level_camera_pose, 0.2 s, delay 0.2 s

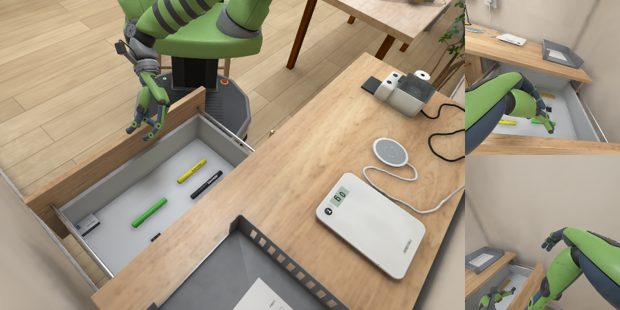R -363 352 673, 50 68 -54, -54 -25 -81, 118, tips 15 -28 141, 23 110 144, 6 110 144. L -172 608 484, -35 68 -65, -88 0 47, 17, tips 16 -17 147, 15 -64 144, 6 -34 79. Camera 845, 9 81 58, 99 -12 0
R409588418550568446446475419118t500500500i500500500m500500500 L457652371465568435412500547017t500500500i500500500m500500500

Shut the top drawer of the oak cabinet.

L450655391503568426400500496016t499499500m500501502
